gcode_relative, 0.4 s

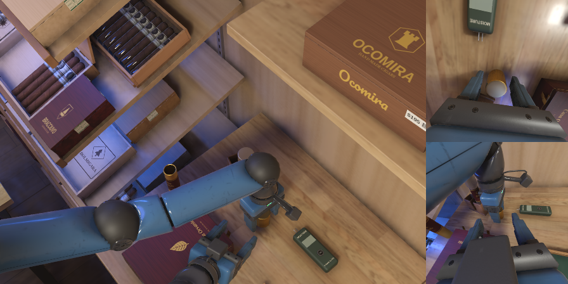R 595 5 128, 86 29 -42, 32 -95 0, 64. L 699 40 23, 0 0 -100, -100 2 0, 59. Camera 301 -407 1269, 30 46 -83, 78 -63 -7

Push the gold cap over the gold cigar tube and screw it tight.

T2 G91 G1 X0.0 Y-0.1 Z-0.6 A0.0 B0.0 C0.0 S27.0
